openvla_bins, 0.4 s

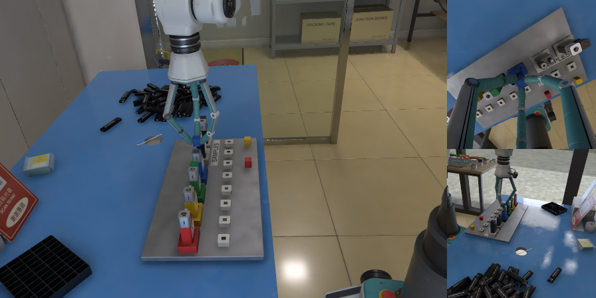R -61 -26 826, 6 84 54, 88 -30 36, 15, tips 0 -16 199, 11 6 198, -12 7 199. Base. Camera 538, -6 -84 -54

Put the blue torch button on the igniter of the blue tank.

129 129 130 128 135 132 0 128 128 128 128 128 128 128 128 128 128 128 128
